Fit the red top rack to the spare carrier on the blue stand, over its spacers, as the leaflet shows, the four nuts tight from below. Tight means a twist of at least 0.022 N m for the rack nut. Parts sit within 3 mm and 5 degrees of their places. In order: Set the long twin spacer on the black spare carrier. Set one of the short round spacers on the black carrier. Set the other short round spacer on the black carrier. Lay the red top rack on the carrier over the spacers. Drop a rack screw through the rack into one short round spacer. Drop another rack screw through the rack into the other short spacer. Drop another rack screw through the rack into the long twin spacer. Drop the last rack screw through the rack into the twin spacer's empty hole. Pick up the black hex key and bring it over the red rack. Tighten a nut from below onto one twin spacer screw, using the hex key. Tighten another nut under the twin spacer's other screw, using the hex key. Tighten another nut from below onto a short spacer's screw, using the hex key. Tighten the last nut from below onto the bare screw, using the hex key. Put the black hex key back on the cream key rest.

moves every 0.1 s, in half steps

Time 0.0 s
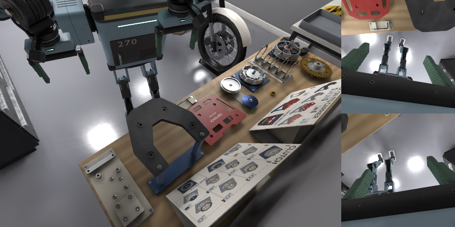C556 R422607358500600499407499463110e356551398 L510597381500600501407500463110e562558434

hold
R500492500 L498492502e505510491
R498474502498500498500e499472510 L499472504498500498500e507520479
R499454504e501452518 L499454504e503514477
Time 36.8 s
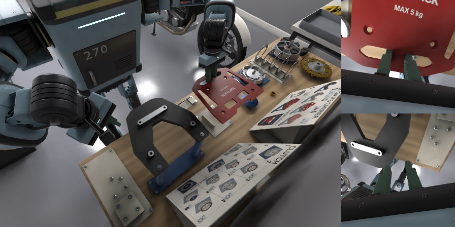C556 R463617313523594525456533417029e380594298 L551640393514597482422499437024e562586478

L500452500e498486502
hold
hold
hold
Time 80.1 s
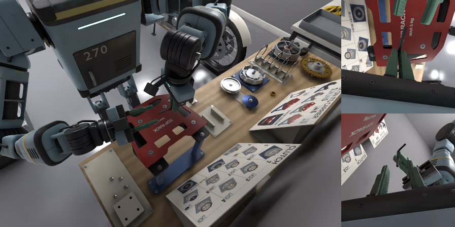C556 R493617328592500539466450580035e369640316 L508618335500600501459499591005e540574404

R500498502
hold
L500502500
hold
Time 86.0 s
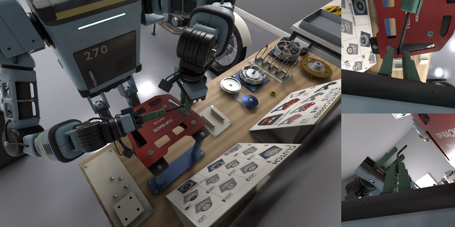C556 R500616330592500539480587546004e380648321 L517618339501600500462501592012e545575409

L500500500500500500500
hold
hold
hold
R500500500500500500522
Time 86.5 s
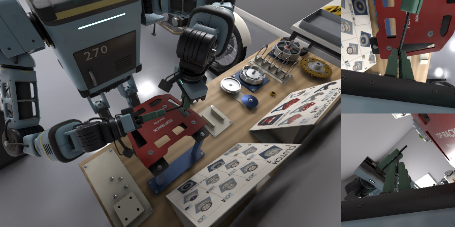C556 R500617330592500539480587546004e380648321 L517618339500600500462500592005e545575409

hold
hold
hold
R483500492
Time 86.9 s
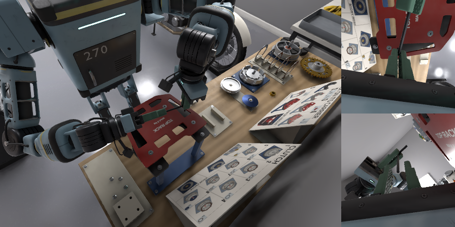C556 R500616330592500539480587546026e380648321 L518619339500600500462500592005e545575409

R452502479502500502500
R432510465513502508500
R427522458529504518500
R429530456540504525500 L488502500500476500500
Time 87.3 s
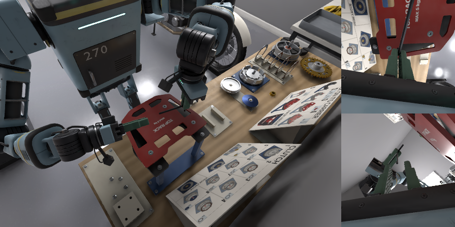C556 R485620322593503537474576559026e367646322 L517619339500600500459501591005e545575409

R431532453544504526500 L469506498500436500500e491492491
R433534453546504528500 L455510498500408502500e486490486
R431534453546504528500 L449510497500400502500e484492486
R431534453544504528500 L449510497500400502500e484494484
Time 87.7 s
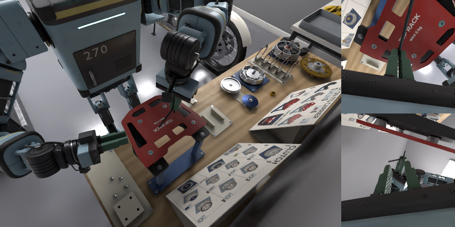C556 R469627311593510536464544582026e352641323 L507620338501600500411501545005e542573407

R431536453544502528500 L451512499500398502500e484494484
R433540457542502528500 L453512499500398502500e484494484
R440544460536500527500 L451508499498398502500e481490482
R449558467526494525500 L449510499500398502500e479492483
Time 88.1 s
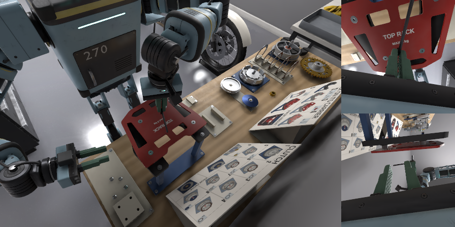C556 R455636302590518539459510591026e342634323 L497623338500600500405500469005e538572403

R460574477515488522500 L451510497500398502500e477490481
R473590484505482518500 L453510497500398500500
R482604490496476517500 L451512499500396502500
R487608496490472516500 L451510499498398502500
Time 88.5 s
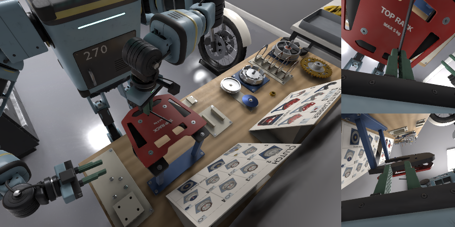C556 R449657299580528553445501583026e347636322 L486625337500600500454500411005e533570399

R489610495488472514500 L451510499498398500500e471484482
R489612495488472514500 L463508497500420500500e476484485
R487610494488472516500 L482502499500464502500
R489586495492478513500
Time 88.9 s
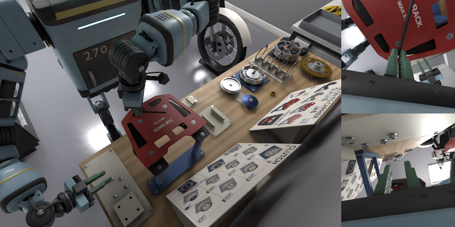C556 R446681298564540565428500570026e360641319 L479627337500600500498500400005e529568396

R496536499
R498508500 L502500502500500500500
hold
hold
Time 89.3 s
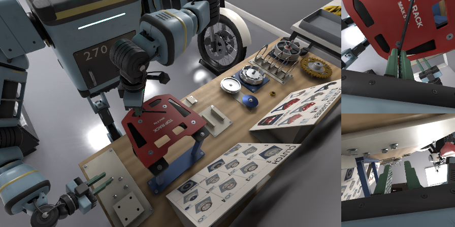C556 R445683298562542566427500568026e364641318 L479627337500600500498500400005e529568396

R507520507 L501520496500534500500
R512538512498500500500 L501538496500562498500
R510540511 L500534498500544500500
R502528502 L500518500
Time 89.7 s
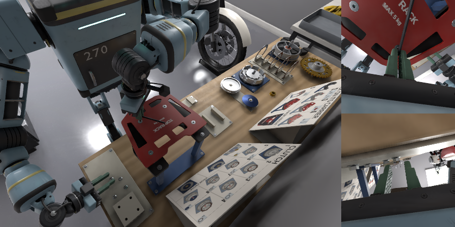C556 R447690299562543566427500568026e366644320 L480633337500600500468500405005e529572395

R500516502 L500512500
R500506500500498500474 L500510500
hold
hold
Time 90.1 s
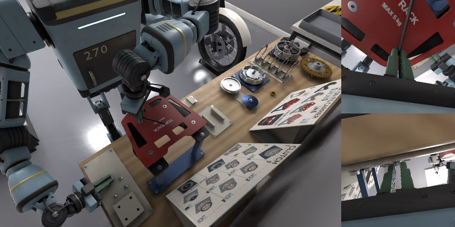C556 R447692299561542567426500568011e368644320 L480633337500600500468500405005e530573395

R500500500
R500496500
R500472500
R500448498
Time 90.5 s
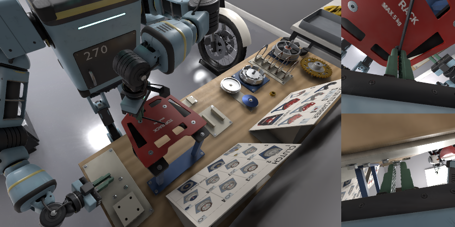C556 R447688300561543566426500568011e366643319 L480633337500600500468500405005e530573395

R500460498
hold
hold
hold
hold
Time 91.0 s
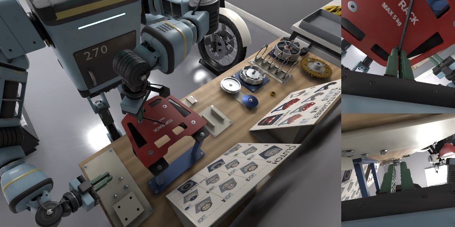C556 R447684299561542567426500568011e364642319 L480633337500600500468500405005e530573395

R512484512529532520500 L498504500
R522470525560564538500 L498504500500502500500
R525466531574572540500 L498502498500512498500
R524464529578570535500 L498502498500516498500
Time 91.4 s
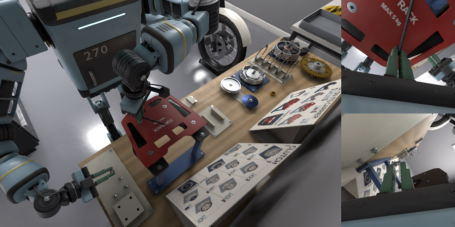C556 R451679304576535555459460582011e353642323 L479633337501600500464500407005e529573394

R524464529583566530500 L500504500500492500500e498494500
R522464527589564526500 L502502502500468502500e498492502
R522464527592562521500 L500500500500494500500
R522466527595558515500 L500500500500526500500
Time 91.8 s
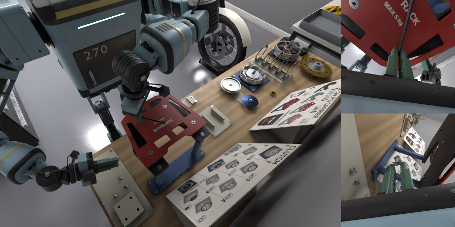C556 R456671310592523532507411545011e341639329 L479634337501600500470500405005e529572395

R520468529596554508500 L500502500500504500500
R520466527597552502500 L500500500500474500500
R520466527598546492500 L498498500500496500500
R518466528599542484500 L498500498500526500500
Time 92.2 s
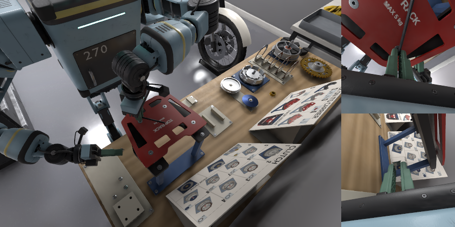C556 R461664317599510506511406469011e335640335 L479634337500600500470500405005e529573395

R517468532598536478500 L502500498500504500500
R517472536593528471500 L502500500500474500500e498492500
R518478542586522463500 L502500500500496500500
R520482552579514456500 L502500502500526500500
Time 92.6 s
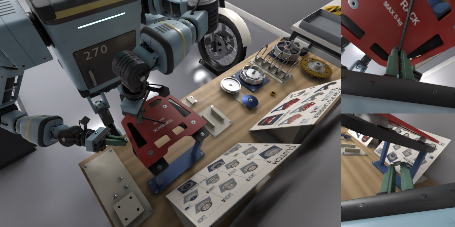C556 R465658325598492484482452414011e338656357 L479634336500600500470500405005e529573395

R519486562567506446500 L502500502500504500500
R517492564556502441500 L500500502500474500500
R510496541533502463500 L498502502500496500500
R502500514510500488500 L498502500500528500500
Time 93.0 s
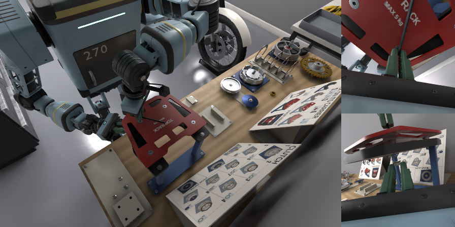C556 R469656337590466472470499405011e349666384 L480634337500600499470499405005e529573395

L498502498502516500500
R500502500 L500502498502490500500e496492499
L500502500500486500500
L500502500
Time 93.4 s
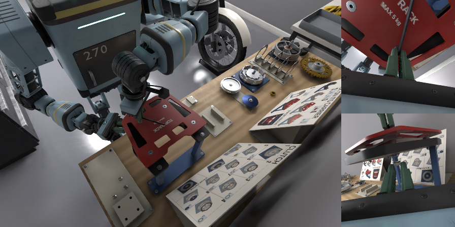C556 R469656338590466472470500404011e349666384 L479634337500600500468500405005e529573395

hold
L500502500
L500502500
hold
R504500499500500498500 L500502500500492500500
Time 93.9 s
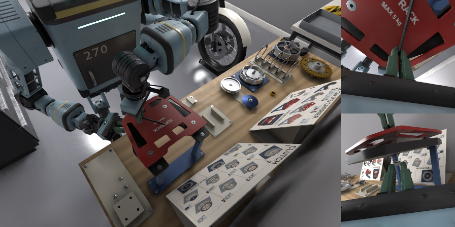C556 R469656338590466472471499404011e349666384 L479634337500600500468500405005e529573395

R520498495499500496500 L500502500500452500500
R537496493497500492500 L500502500500408500500
R545496491497500492500 L500502502500390502500e498484502
R541496492497500492500 L500502502498394502500
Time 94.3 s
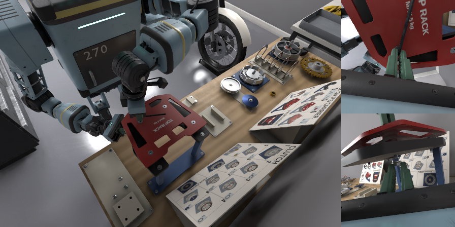C556 R476656336588461473470499404011e357669382 L479634337500600500525500403005e529571395

R529492494497500494500 L500502500500434500500
R516490496 L500502500500478500500
R506492497
R502492500
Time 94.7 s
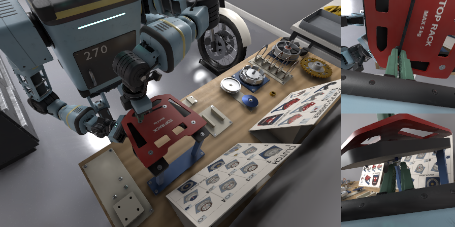C556 R480654335587459473470499404011e362671381 L479634337500600499553500415005e529570395

R500494500
R500496500
R500496500500500498500
hold
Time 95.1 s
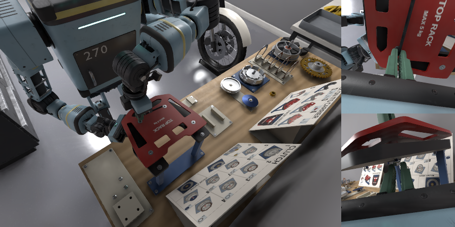C556 R480654335587459473470499405011e361671381 L479634337500600500553500415005e529570395

hold
R500498500500500500500 L500502500500548498500
R500500500 L500502500502594498500
R502502500 L500502498502610498500e502514498
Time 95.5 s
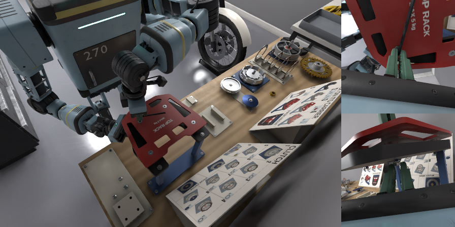C556 R480653335587459473470499405011e361671381 L479634337501600500511500401005e529571395

L502502498500612500500
L500502500500610500500
L500502500500610500500e502512498
L500502498502610500500
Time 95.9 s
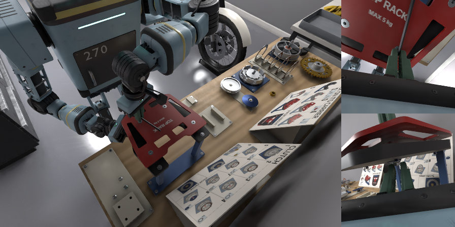C556 R480653335587459473470499405011e362671381 L479634336500600500433500426005e529574394

L500502498502610500500
L498502500500610498500e500510498
L498500500500610498500
L500500500500610500500
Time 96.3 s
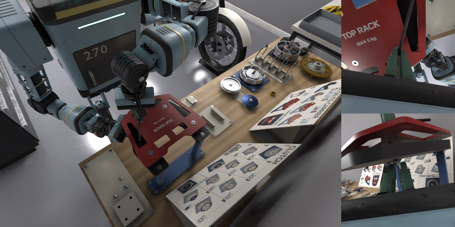C556 R480653335587459473470499405011e362671381 L479634336501600500400501500005e529577394

L500502500500608500500e502510500
L500500500500610498500
L498500500502610498500
L500500500502610500500e500508498
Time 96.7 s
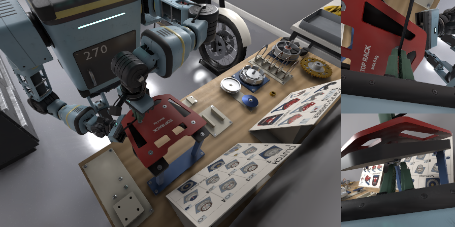C556 R480653335587459473470499405011e362671381 L479634336501600500433500575005e530579394

R500500500 L500500502500608500500
L500500502498608500500
L500500502500608498500e500504500
L500500500500610498500
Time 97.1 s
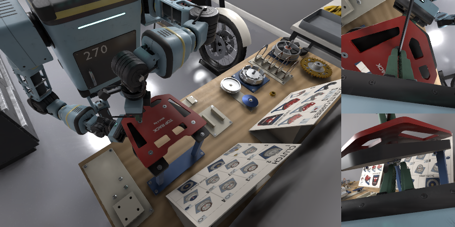C556 R480653335587459473470499405011e361671381 L479634337501600500510500599005e530581394

L500500500500610500500
L500502502500608500500e502504500
L500500502500608498500
L500500500500610498500
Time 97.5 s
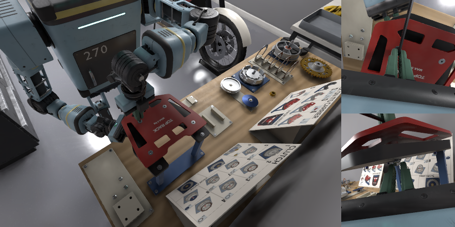C556 R480653335587459473470499405011e361671381 L479634337501600500581500559005e530582394

L500500500500610500500
L500500500500610500500e500502502
L500500500500610500500
L502500500500610500500
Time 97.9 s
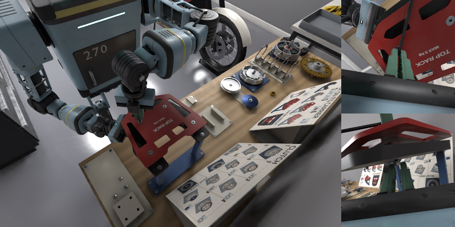C556 R480653335587459473470499405011e361670381 L479634337500600500598500479005e530583394

L502502500500602500500
L500500500500562500500
hold
hold
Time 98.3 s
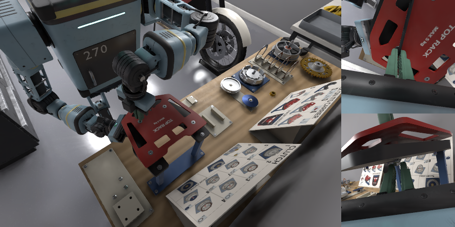C556 R480653335587459473470499405011e361670381 L479634337500600500583500444005e530585394

L500500500500500500500
R500502500500500500510 L500500500500494500500e500492500
R500502500500500500507 L500500500500454500500e500490500
L498500500500410500500
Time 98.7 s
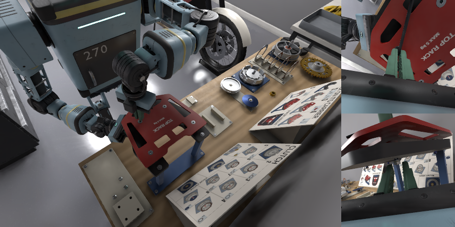C556 R480654335587459473470499405018e362671381 L479634337500600500594500466005e530583394

L498500500500392502500
L498500500500390502500e500494500
L500502500500388502500
L498500500500384500500
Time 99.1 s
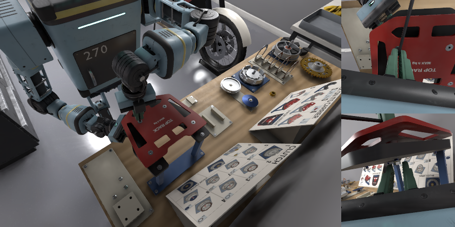C556 R480654335587459473470499405018e361671381 L479634337500600500587500549005e530583394

L500500500500384500500e498492498
L500500498500384500500
L500500498500384502500e498490500
L500500498500382502500
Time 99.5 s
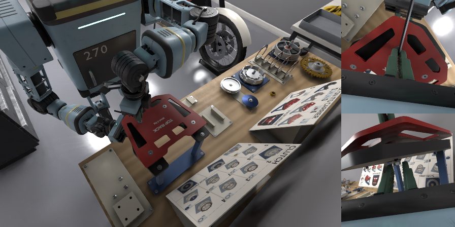C556 R480653335587459473470499405018e361671381 L479634337500600500517500599005e530581394

L500500498500382502500
L500502500500384502500e498492500
L500502500500384500500
L502502500500384500500
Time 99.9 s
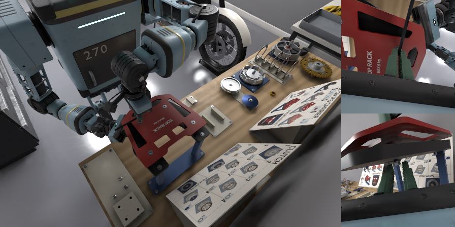C556 R480653335587459473470499405018e362670381 L479634336501600500434501575005e530579394

R500500500 L502502500500384502500e500490500
L502500500500382502500
L502500500500382502500
L502500500500384502500e498490500
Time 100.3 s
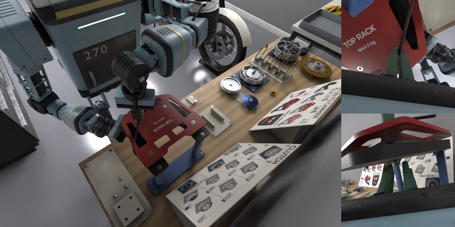C556 R480653335587459473470499405018e362671381 L479634336500600500400500495005e530578394

L502500500500384502500
L500500502500384500500
L500502502500382500500e498486502
L500502502500382502500
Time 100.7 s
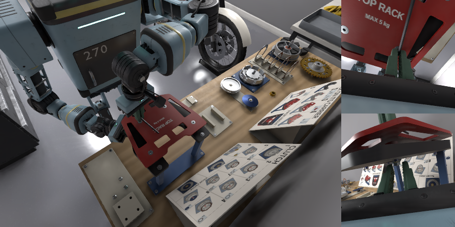C556 R480653335587459473470499405018e362670381 L479634336501600500441500419005e529575394

L500500502500384502500e498484502
L500500502500388502500
L500500500500424500500
L500500500500470500500
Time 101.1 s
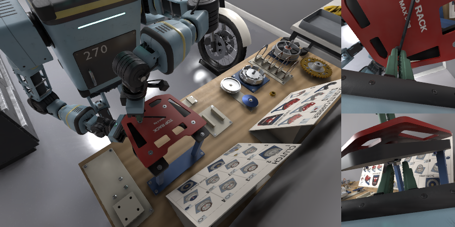C556 R480653335587459473470499405018e361671381 L479634337500600500504500400005e529572395

hold
hold
R500500500500500500482 L500500500500550500500
L500500498500600498500e502510498
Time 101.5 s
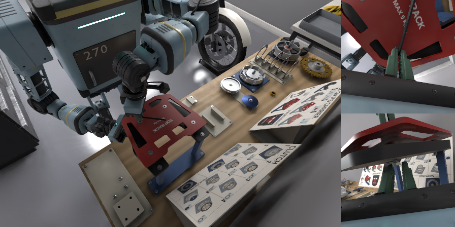C556 R480653335587459473470499405012e362671381 L479634337500600500479500402005e529573395

L500500498500616498500
L500500498500616498500
L500500498500616500500e500510498
L500500500502616500500
